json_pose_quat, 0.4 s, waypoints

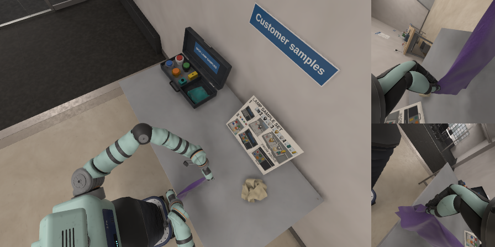R 360 60 165, 14 1 -99, -16 99 -1, 0, tips 12 35 105, 19 43 106, 3 42 105. L 581 98 166, 22 4 -97, -16 99 1, 0, tips 12 -34 105, 14 -45 106, 3 -45 105. Base. Camera 413 -33 1207, 14 41 -90, 94 -35 -2
{"right": {"position": [0.360, 0.060, 0.165], "rotation": [0.069, -0.083, 0.994, 0.001], "gripper": 0.000, "thumb": [0.012, 0.035, 0.105], "index": [0.019, 0.043, 0.106], "middle": [0.003, 0.042, 0.105]}, "left": {"position": [0.581, 0.098, 0.166], "rotation": [0.114, -0.081, 0.990, 0.013], "gripper": 0.000, "thumb": [0.012, -0.034, 0.105], "index": [0.014, -0.045, 0.106], "middle": [0.003, -0.045, 0.105]}, "base": [0.000, 0.000, 0.000]}

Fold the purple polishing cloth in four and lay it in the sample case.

{"right": {"position": [0.372, 0.089, 0.169], "rotation": [0.064, -0.082, 0.995, 0.001], "gripper": 0.001, "thumb": [0.015, 0.053, 0.097], "index": [0.016, 0.030, 0.100], "middle": [0.003, 0.039, 0.103]}, "left": {"position": [0.591, 0.127, 0.170], "rotation": [0.109, -0.081, 0.991, 0.010], "thumb": [0.015, -0.051, 0.098], "index": [0.016, -0.031, 0.100], "middle": [0.004, -0.039, 0.103]}, "base": [0.001, 0.000, 0.000]}
